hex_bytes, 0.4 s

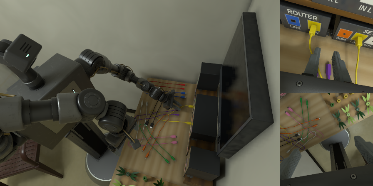R -134 618 222, 0 100 0, -56 0 -83, 110. L 146 1000 581, 74 64 -19, -26 1 -97, 25. Base. Camera 1084, -11 80 59, 99 13 0

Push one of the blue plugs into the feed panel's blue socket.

80080080080080080000068213675881E7F77C4C63800800800
